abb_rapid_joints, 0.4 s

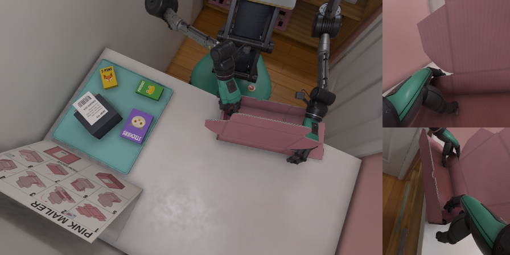R joints 46 28 -55 108 33 -74 6, 485 -20 849, 12 -19 -97, 65 76 -7, 61, tips 15 9 125, 24 85 125, 7 85 126, -10 41 66, -22 39 60. L joints 7 13 3 99 27 -32 19, 592 244 826, 52 -40 -75, -85 -34 -41, 63, tips 22 -12 125, 24 -89 126, 6 -90 125, -10 -40 66, -21 -39 59. Torso joints 258. Base. Camera 852 -42 1696, -27 -8 -96, -27 96 -1
T_ROB_R: MoveAbsJ [45.8,28.2,-55.4,107.7,33.2,-74.3,5.9], vmax, fine, tool0;
T_ROB_R: g_MoveTo 61.1;
T_ROB_R: Set_thumb [15.1,8.7,124.5];
T_ROB_R: Set_index [23.6,84.7,125.1];
T_ROB_R: Set_middle [6.6,85.1,125.6];
T_ROB_R: Set_ring [-9.6,40.6,66.3];
T_ROB_R: Set_little [-21.6,39.4,60.1];
T_ROB_L: MoveAbsJ [6.8,12.6,3.1,99.3,26.8,-32.1,18.5], vmax, fine, tool0;
T_ROB_L: g_MoveTo 62.5;
T_ROB_L: Set_thumb [21.6,-12.3,125.0];
T_ROB_L: Set_index [23.8,-89.4,125.5];
T_ROB_L: Set_middle [5.9,-90.3,125.3];
T_ROB_L: Set_ring [-9.7,-40.2,66.1];
T_ROB_L: Set_little [-21.1,-38.8,59.4];
Set_torso [257.9];
Set_base [0.0,0.0,0.0];

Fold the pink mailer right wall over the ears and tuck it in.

T_ROB_R: MoveAbsJ [46.7,29.3,-55.5,106.1,36.9,-70.9,-0.8], vmax, fine, tool0;
T_ROB_R: g_MoveTo 54.2;
T_ROB_R: Set_thumb [15.1,13.7,124.5];
T_ROB_R: Set_index [23.6,79.7,125.1];
T_ROB_R: Set_middle [6.6,84.1,125.5];
T_ROB_R: Set_ring [-10.6,39.5,66.3];
T_ROB_R: Set_little [-21.5,39.4,60.2];
T_ROB_L: MoveAbsJ [6.6,13.1,2.6,98.0,27.2,-31.4,17.6], vmax, fine, tool0;
T_ROB_L: g_MoveTo 90.8;
T_ROB_L: Set_thumb [-1.8,16.3,118.2];
T_ROB_L: Set_index [23.8,-89.6,125.7];
T_ROB_L: Set_middle [5.9,-90.1,125.3];
T_ROB_L: Set_ring [-9.8,-40.3,66.7];
T_ROB_L: Set_little [-21.6,-38.7,59.4];
Set_base [0.2,-0.1,0.0];
